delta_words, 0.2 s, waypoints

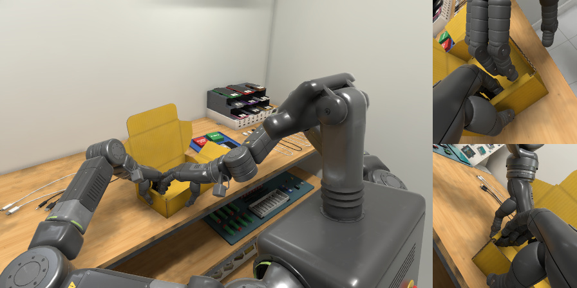R -102 488 590, -40 91 11, -88 -41 25, 63, tips 15 8 124, 21 85 125, 4 86 125, -13 86 122, -27 88 109. L -179 529 620, 1 100 -1, -68 -1 -73, 3, tips 15 -39 123, 20 -57 125, 4 -57 124, -13 -57 120, -27 -56 109. Base. Camera 1384, 1 47 88, 100 -3 0

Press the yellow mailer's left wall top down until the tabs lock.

R down 1 cw 1 open 1t500499500i500500500m500500500r500500500l500500500 L right 0 tipleft 1 close 3t506464479i500524487m501512493r501502499l500502500 B500500500
